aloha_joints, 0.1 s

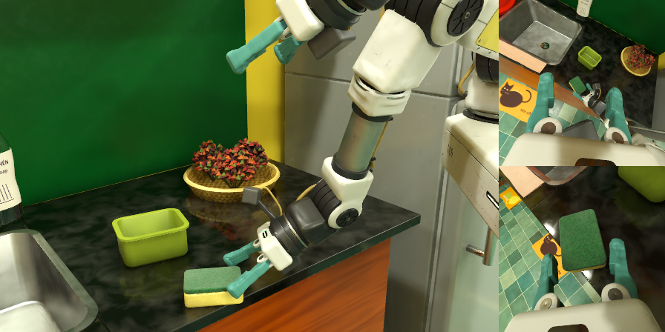R joints -52 67 -25 117 10 -50 -152, 484 -21 36, 80 19 -57, 23 -97 0, 72. L joints 107 40 125 141 119 -17 32, 424 82 382, 70 -41 -59, -50 -86 0, 72. Torso joints 761. Camera 368 622 442, 13 -94 -33, -99 -13 -2
[1.862, 0.698, 2.190, 2.453, 2.075, -0.301, 0.553, 1.00, -0.906, 1.170, -0.433, 2.049, 0.179, -0.868, -2.650, 1.00, 0.761]

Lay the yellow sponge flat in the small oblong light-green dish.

[1.861, 0.698, 2.189, 2.453, 2.075, -0.301, 0.553, 1.00, -0.907, 1.170, -0.433, 2.049, 0.180, -0.865, -2.651, 0.58, 0.761]
